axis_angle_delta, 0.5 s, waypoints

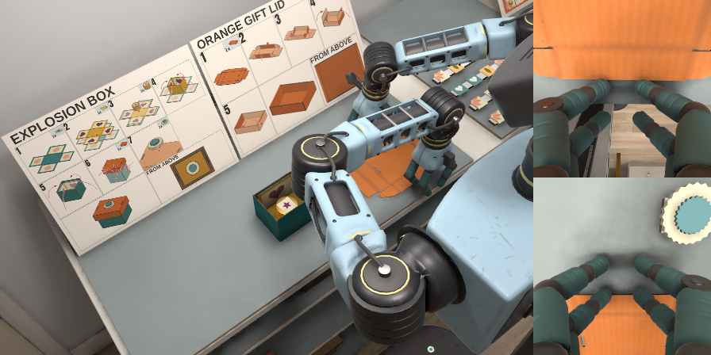R 515 -151 868, 7 0 -100, 0 -100 0, 23, tips 19 -20 131, 19 19 131, -19 19 131, -19 -19 131. L 316 -154 868, -7 0 -100, 1 -100 0, 22, tips 18 19 131, 19 -19 131, -19 -19 131, -19 19 131. Base. Camera -110 489 1870, 53 -29 -80, -57 -82 -8

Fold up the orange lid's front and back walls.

right position: -1.3 0.1 1.5; rotation: -0.17 0.97 0.17 1.9; gripper: 2.3; thumb: 0.0 0.0 0.1; index: 0.0 0.0 0.0; middle: 0.0 0.1 0.0; ring: 0.0 -0.1 0.0
left position: 1.2 0.1 1.6; rotation: -0.12 -0.99 -0.06 1.9; gripper: 2.4; thumb: 0.0 0.0 0.0; index: 0.0 -0.1 0.1; middle: 0.0 0.0 0.0; ring: 0.0 0.0 0.0
base: 0.0 0.0 0.0
